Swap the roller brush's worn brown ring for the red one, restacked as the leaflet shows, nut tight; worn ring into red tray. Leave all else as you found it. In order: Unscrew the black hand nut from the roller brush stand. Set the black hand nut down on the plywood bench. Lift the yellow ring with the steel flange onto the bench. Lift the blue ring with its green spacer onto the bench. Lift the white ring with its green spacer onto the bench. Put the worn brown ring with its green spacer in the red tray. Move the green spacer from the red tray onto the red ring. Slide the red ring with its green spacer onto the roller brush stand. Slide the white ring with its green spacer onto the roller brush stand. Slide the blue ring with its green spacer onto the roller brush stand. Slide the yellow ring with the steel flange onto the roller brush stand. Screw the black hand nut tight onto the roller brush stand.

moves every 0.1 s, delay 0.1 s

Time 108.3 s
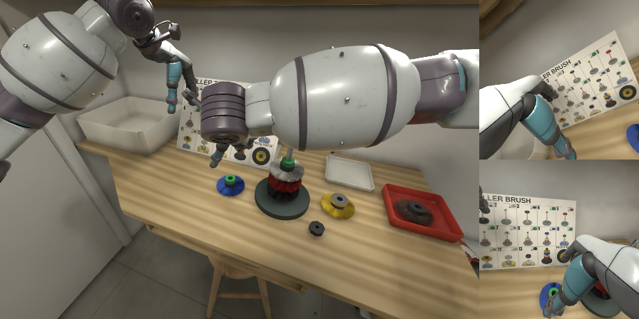C537 R496585370470591530570500571075t522493653i521622655m509555593e601514303 L458551401500600500474500403119t522514652i530370654m506370654e371556318

R499541501
R500528500
R500516500
hold
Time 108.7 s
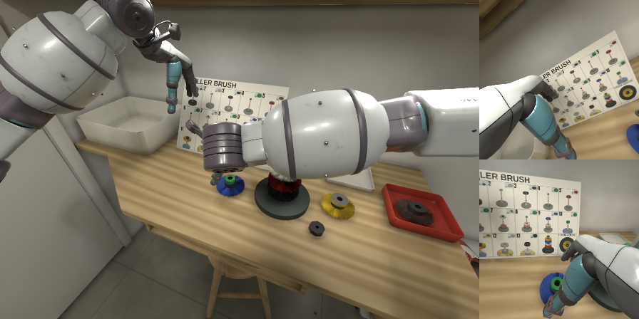C537 R495600370470591530570500571075t522493653i521622655m509555593e599524306 L458551401500600500474500403119t522514652i530370654m506370654e371556318

R500501500
hold
hold
R501510499
R501520498
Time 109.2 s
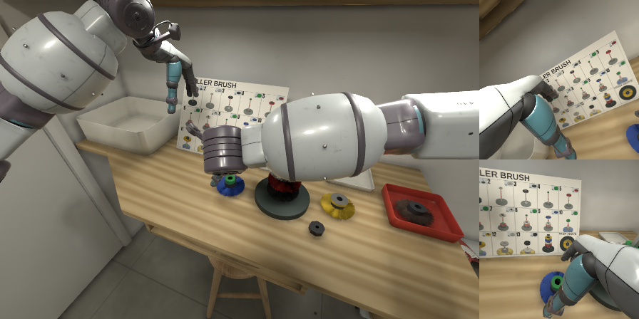C537 R495600370470591530570500571075t522493653i521622655m509555593e599525306 L458551401500600500474500403119t522514652i530370654m506370654e371556318

R501526499
R500524500e498510502
R500518500500499500500
R500512500
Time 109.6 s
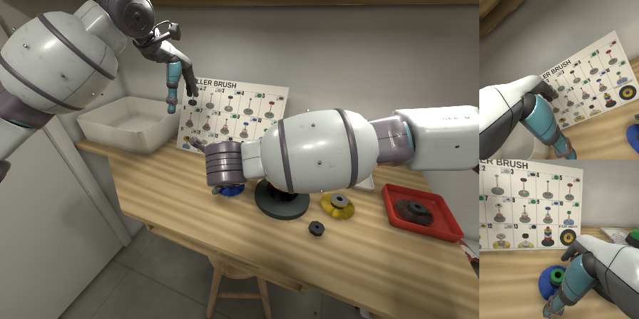C537 R495610370470591530570500571075t522493653i521622655m509555593e598530307 L458551401500600500474500403119t522514652i530370654m506370654e371556318

R500506500500500500500
hold
hold
Rt500501500i500501500
Rt500505500i500497500
